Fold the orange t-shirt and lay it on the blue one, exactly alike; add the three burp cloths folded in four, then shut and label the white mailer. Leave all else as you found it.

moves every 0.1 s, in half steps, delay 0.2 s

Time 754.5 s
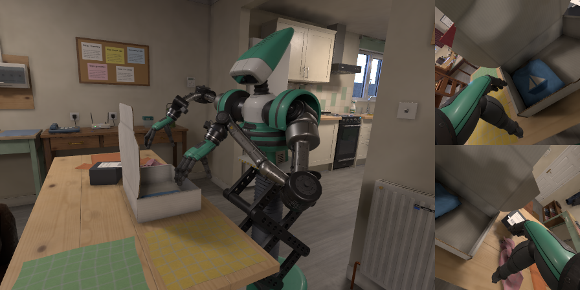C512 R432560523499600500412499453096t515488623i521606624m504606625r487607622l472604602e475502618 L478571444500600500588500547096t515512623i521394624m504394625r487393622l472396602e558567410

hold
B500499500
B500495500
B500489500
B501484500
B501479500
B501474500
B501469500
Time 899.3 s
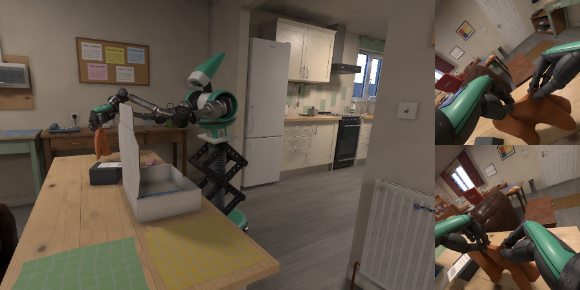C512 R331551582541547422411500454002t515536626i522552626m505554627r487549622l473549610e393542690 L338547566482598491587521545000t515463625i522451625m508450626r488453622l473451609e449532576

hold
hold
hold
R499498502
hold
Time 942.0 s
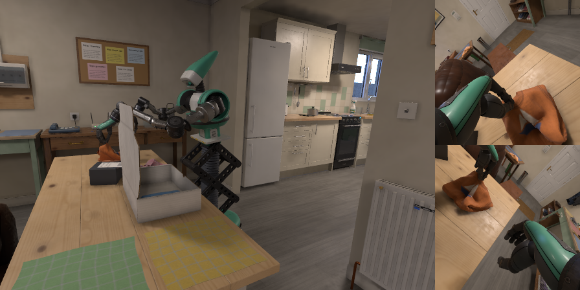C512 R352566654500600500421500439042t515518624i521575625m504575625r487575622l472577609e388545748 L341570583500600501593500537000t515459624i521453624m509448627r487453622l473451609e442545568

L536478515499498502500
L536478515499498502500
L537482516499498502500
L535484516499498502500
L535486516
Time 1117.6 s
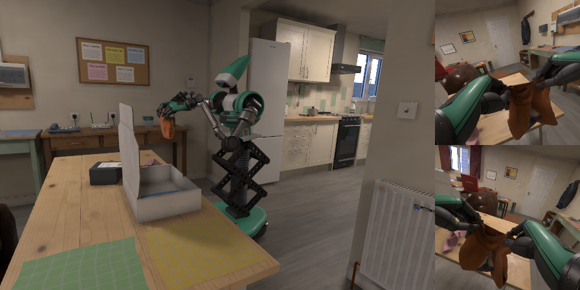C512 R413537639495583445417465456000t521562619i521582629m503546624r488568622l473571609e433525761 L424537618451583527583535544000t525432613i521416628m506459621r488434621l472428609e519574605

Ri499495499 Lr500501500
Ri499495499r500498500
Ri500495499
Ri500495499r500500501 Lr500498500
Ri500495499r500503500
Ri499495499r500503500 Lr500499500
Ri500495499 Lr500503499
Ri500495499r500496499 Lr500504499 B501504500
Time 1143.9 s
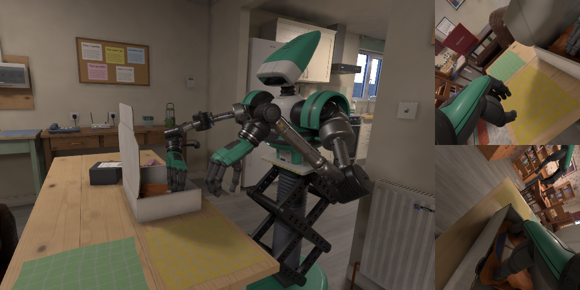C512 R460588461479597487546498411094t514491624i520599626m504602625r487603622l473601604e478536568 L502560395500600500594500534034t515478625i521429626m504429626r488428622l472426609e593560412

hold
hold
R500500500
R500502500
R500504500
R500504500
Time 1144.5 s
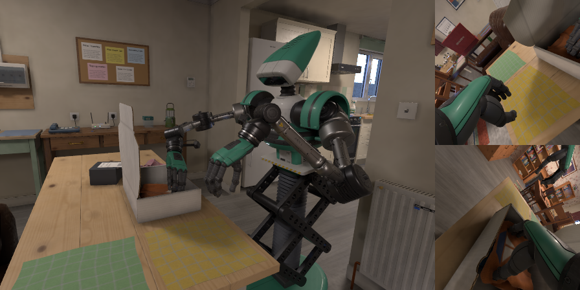C512 R460588461479597487546498411096t515492624i521602625m504602625r487603622l473601604e478536568 L502560395500600500594500534034t515478625i521429626m504429626r488428622l472426609e593560412

R500504500
R498504499
R498504499
R501504498i500499500
R501504498t500501500
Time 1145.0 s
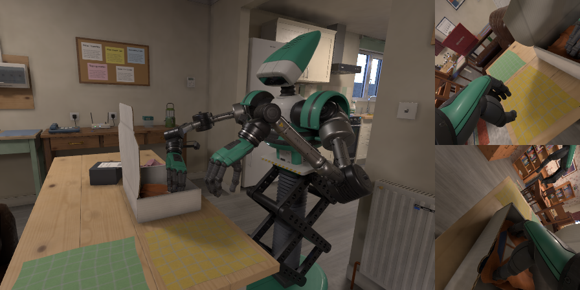C512 R459589461479597487547498411096t515491624i521603625m504602625r487603622l473601604e478537568 L502560395500600500594500534034t515478625i521429626m504429626r488428622l472426609e593560412

hold
Rt501503500
R499502502t501505501
R497504501
hold
hold
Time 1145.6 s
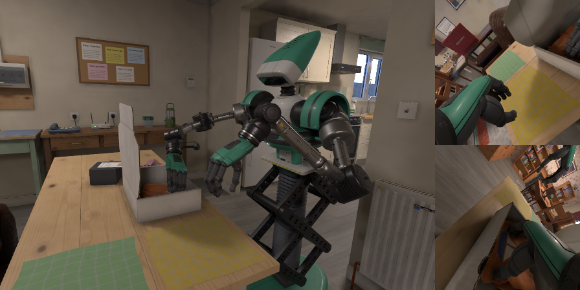C512 R459590461479597487546498411095t516492623i521602625m504602625r487603622l473601604e478537567 L502560395500600500594500534034t515478625i521429626m504429626r488428622l472426609e593560412

hold
Rt500503500
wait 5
Rt500501501
Ri499498501
hold
hold
hold
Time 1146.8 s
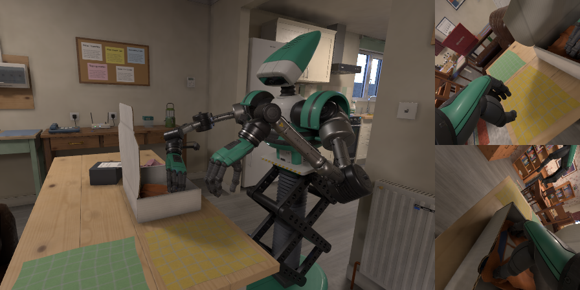C512 R459590461479597487547498411093t515494624i521602625m504602625r487603622l473601604e478537567 L502560395500600500594500534034t515478625i521429626m504429626r488428622l472426609e593560412

R500504500
Ri501499500
hold
Rt500502500
R500498500
R500484500i501503499
R499466502
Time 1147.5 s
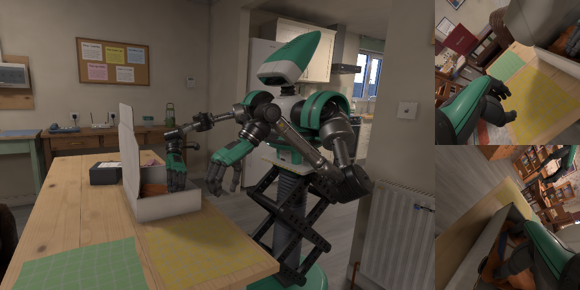C512 R459590461479597487546498411091t515494624i521599626m504602625r487603622l473601604e478537567 L502560395500600500594500534034t515478625i521429626m504429626r488428622l472426609e593560412

R500454500t500499500i501505498
R503452499t500497500i500504499
R503452502503502499500t500496500
R506452501504506498500
R509454501503518495500
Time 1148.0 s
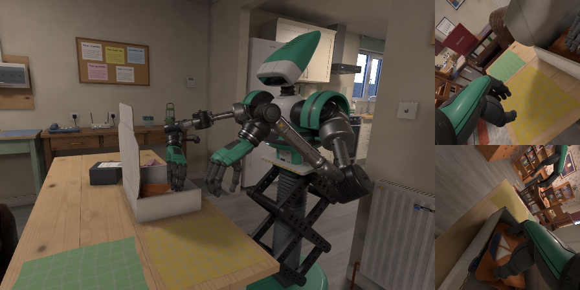C512 R459583461479597487547498412090t515495624i521598626m504602625r487603622l473601604e477534568 L502560395500600500594500534034t515478625i521429626m504429626r488428622l472426609e593560412

R513456501504528493500e496470507
R518458501505532491500e496468507
R523462500503532490500e497472505
R523472500503532490500
R522474499503534490500
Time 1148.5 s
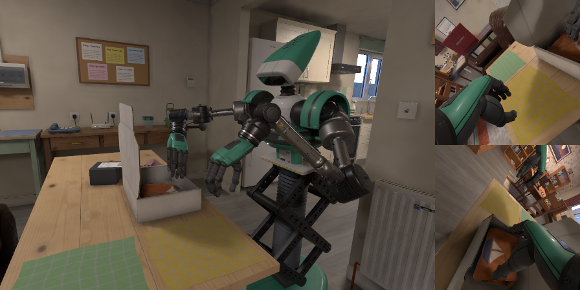C512 R463569461482598494529499404095t515492624i521602626m504602625r487603622l473601604e476527569 L502560395500600500594500534034t515478625i521429626m504429626r488428622l472426609e593560412

R519478500502534489500
R517480499501532491500
R516484500501530491500
R517486499499528490500
R514490499498526492500
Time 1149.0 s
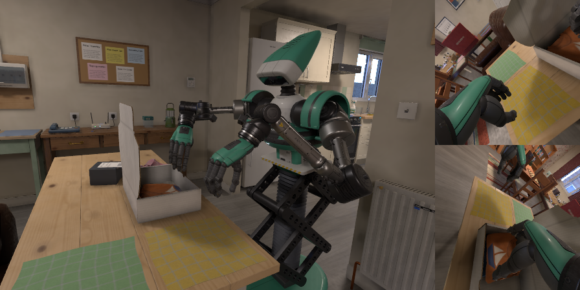C512 R468562461491600500498500400095t515492624i521602626m504602625r487603622l473601604e476523569 L502560395500600500594500534034t515478625i521429626m504429626r488428622l472426609e593560412

R513492498500524493500
R512496500500522493500
R510498499499518495500
hold
R502498501501502498500
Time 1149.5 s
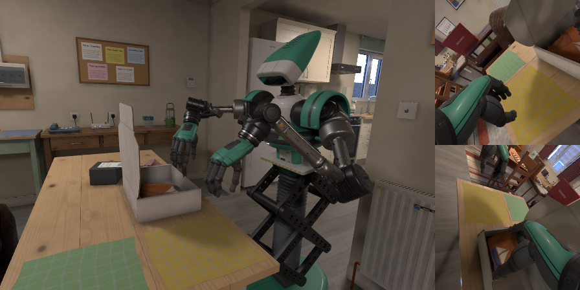C512 R473560461499600500474500403095t515492624i521602626m504602625r487603622l473601604e476521569 L502560395500600500594500534034t515478625i521429626m504429626r488428622l472426609e593560412

hold
hold
R500500500 B500501500
B502509500
B506522499
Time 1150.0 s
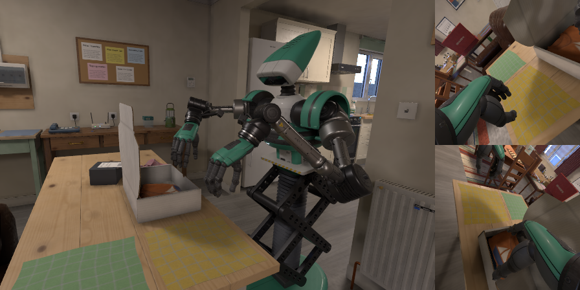C512 R473560461500600500470500404095t515492624i521602626m504602625r487603622l473601604e476521569 L502560395500600500594500534034t515478625i521429626m504429626r488428622l472426609e593560412

B510536498
B513547498
B515554499
B516555499
B515553498
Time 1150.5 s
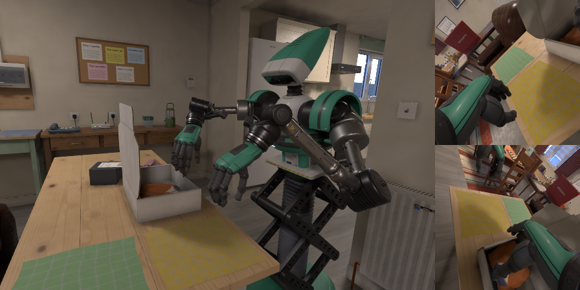C512 R477560444501600500470500405095t515492624i521602626m504602625r487603622l473601604e479521555 L505560379500600500594500533034t515478625i521429626m504429626r488428622l472426609e596560398

B513546498
B510536498
B506524499
hold
hold
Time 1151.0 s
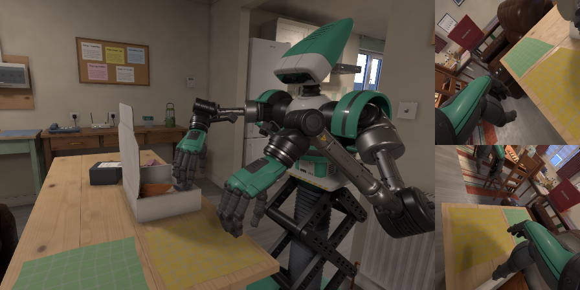C512 R482560420500600501469501405095t515492624i521602626m504602625r487603622l473601604e485521528 L510560354500600500595500533034t515478625i521429626m504429626r488428622l472426609e601560371

L498494511
hold
hold
hold
hold
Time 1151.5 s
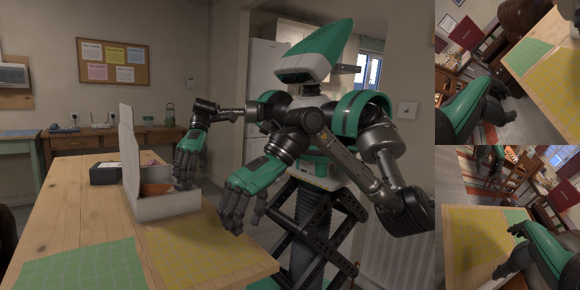C512 R482560419500600500469500405095t515492624i521602626m504602625r487603622l473601604e486521526 L510559353500600500595500532034t515478625i521429626m504429626r488428622l472426609e602560368

hold
hold
hold
R497502501500510500500t500503500m500497500r500497500l500498501 L495504509500498500500t500499500
R493506503500518500500t500508500i500494500m500491500r500491500l500493503 L489510522500496500500
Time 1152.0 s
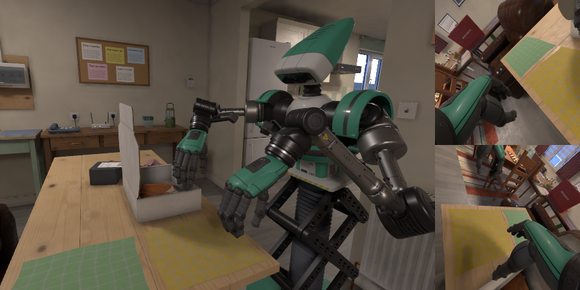C512 R482560419500600500469500405095t515492624i521602626m504602625r487603622l473601604e486521526 L510560353500600500595500533034t515478625i521429626m504429626r488428622l472426609e602560368

R491510504500524500500t500512500i500490500m500488500r500488500l500490504 L485514528500494500500
R490516505500528500500t500511500i500490499m500488500r500488500l500489504 L484518530500494500500
R491522504499530502500t500511500i500491499m500488500r500488500l499488501 L484524530500494500500
R489526503501532503500t500512500i500489500m500488500r500488500l499491500 L483530532500494500500
R488530500502534501500t500512500i500487500m500488500r500488500l499494499 L484534530500492500500
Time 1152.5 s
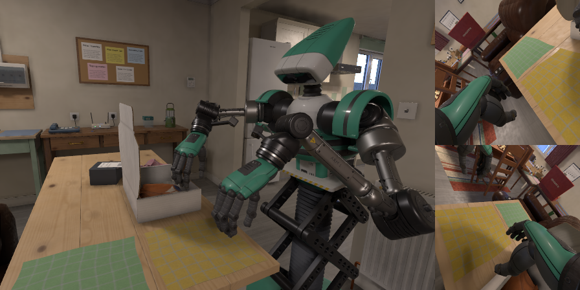C512 R480563419501600500451500413071t515504625i521591625m504589625r487589622l474586610e486522526 L507563359500600500593500537033t515477625i521429626m504429626r488428622l472426609e600562370

R488534500500536500500t500511500i500488500m500488500r500488500l499493499 L487536529500492500500
R488538500499536502500t500510500i500489500m500495500r500495500l500496500 L486540527500494500500
R491544499500534500500t500502500i500495500m500495500r500495500l500496500e502512480 L487542522500494500500
R491548499500530500500t500503500i500496500l500498500 L489544519500494500500
R492548498502528501500t500502500 L491544515
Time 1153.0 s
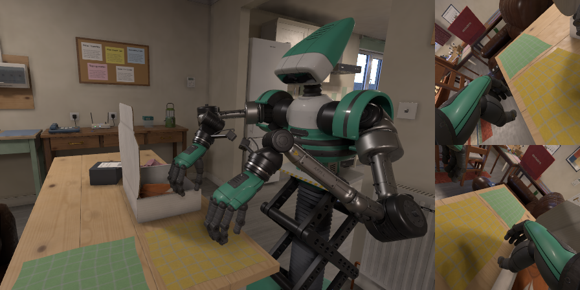C512 R477572419500600500425500433038t515520625i521574625m504573625r487574622l472575609e487525522 L503574367500600500590500543033t515477625i521429626m504429626r488428622l472426609e599567374

R494546499502526501500t501512498i500494499m500497499 L490542513500496500500
R494540499499522502500t500502500i500499500m500499500 L492534509
R496524500499512502500m500501500 L496520507
Rm500501501
Rm500501500 L500500500
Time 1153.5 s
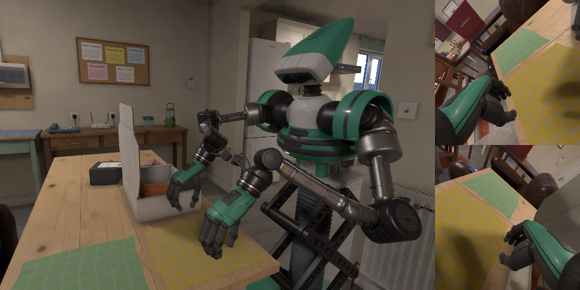C512 R475584419500600500412500453028t516526624i521569625m504570625r487572622l472574609e488530517 L500584370500600500589500546033t515477625i521429626m504429626r488428622l472426609e600571378

hold
R500500500t500499500 L500502500
R500512500 L500512500499498502500
R500526500 L500524500
R501536498 L500534500
R501538498499500502500e503512495 L500538500499500502500
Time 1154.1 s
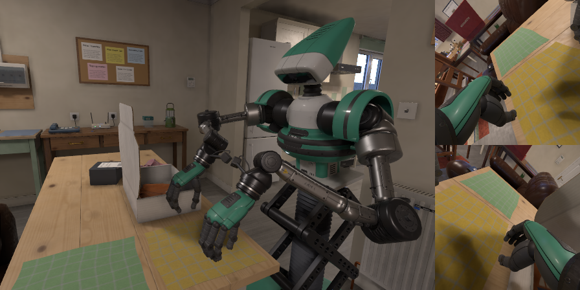C512 R475586419500600500412500453033t515523625i521571625m504571625r487572622l472574609e488531516 L500586370500600500589501547033t515477625i521429626m504429626r488428622l472426609e600571378

R500536500e502510497 L500536500
R500530500e502510497 L500530500
R502518501 L500518500
hold
hold
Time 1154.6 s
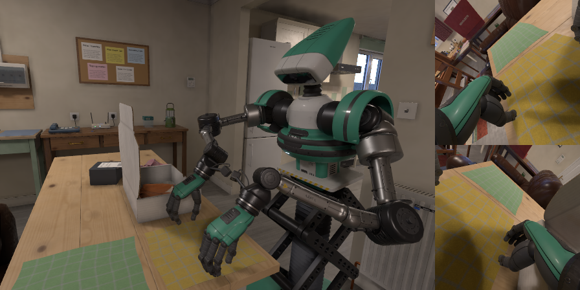C512 R475595419499600500412499453033t515523625i521571625m504571625r487572622l472574609e489535516 L500595370499600499588501547033t515477625i521429626m504429626r488428622l472426609e603574380

hold
R500502500
R500504500 L500502500
R500506500 L500506500
R500506500 L502506501
R500506500 L502506501
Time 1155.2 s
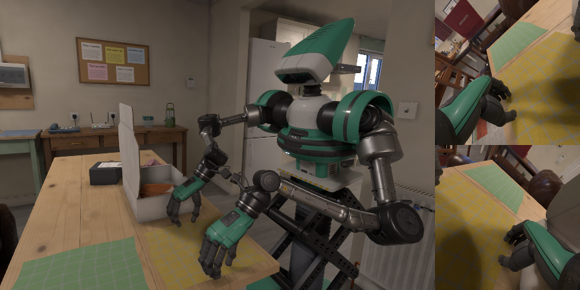C512 R475596418499600499412499453033t515523625i521571625m504571625r487572622l472574609e489535516 L500596370499600499588502547033t515477625i521429626m504429626r488428622l472426609e604574381

R500506500 L500506500
L500508500
R500508500 L500508500500500500500t500501500
hold
hold
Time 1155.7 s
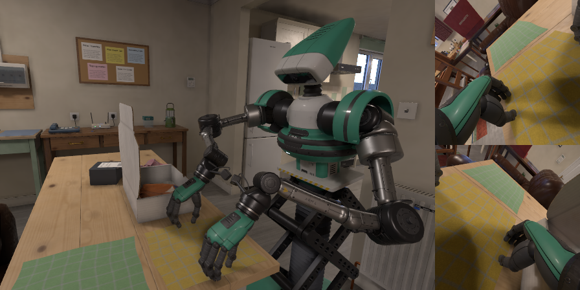C512 R475597418499600499412499453033t515523624i521571625m504571625r487572622l472574609e489536515 L500597370498600499588502547033t515477624i521429626m504429626r488428622l472426609e604574381

L498506499
Lm500500499
R500506500
hold
Lt501501500i501500499
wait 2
Rt500505500i500495500m500495500r500495500l500495500 L500506500t500496500i500503500m500504500r500505500l500505500
Lm500504501
Ri500495500r500495500l500495500 Lr500505500l500505500
Rt501505500i500495500m500495500r500495500l500495500 Lt500496500i500503500m500504500r500505500l500505500
R498508499t501505500i500495500m500495500r500495500l500495500 Lt500496500i500503500m500505500r500505500l500506500
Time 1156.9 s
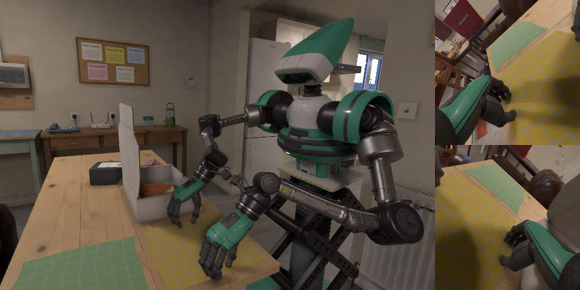C512 R475597418499600499412499453028t514525624i521567625m504568625r487568622l472570609e489536515 L500597370499600499588502547030t515476624i521431625m504432625r488432622l472430609e604574381

Ri500495500r500495500l500495500 Li500503500m500505500r500505500l500506500
Rt501506500i500495500m500495500r500495500l500495500 Lt500495500i500503500m500505500r500505500l500506500
Ri500495500m500495500r500495500l500495500 Li500503500m500505500r500505500l500506500
Rt500506500i500495500m500495500r500495500l500495500 L498508499t501495500i500503500m500505500r500505500l501506500
Rt500506500i500494500m500495500r500495500l500495500 Lt501495500i500503501m500505500r500505500l501506500
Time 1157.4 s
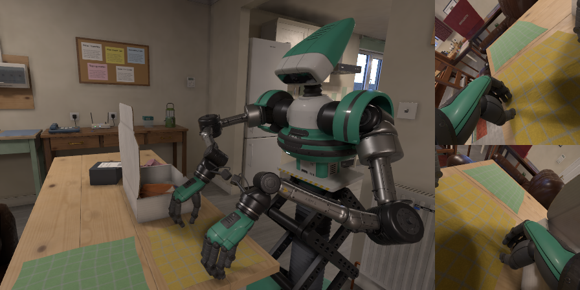C512 R475597418499600499412499453017t515529625i521561626m504561625r487561622l472563609e489536515 L500597370498600499588502547021t514473624i521435625m504438625r488439622l472438610e604574381

R497508501t500506500i500494500m500495500r500495500l500495500 Lt501494500i500503501m500505500r500505500l500506500
Rt500507500i500494500m500495500r500495500l500495500 Lt501494500i500504500m500505500r500506500l500506500
Rt500507499i500494499m500495500r500495500l500494500 L498506499t500493500i500507500m500506500r500506500l500506500
Rt500507499i500494498m500495500r500494500l500494500 Lt500493500i500507500m500506500r500506500
Rm500495500 Lt500492500i500506500m500506500r500505500
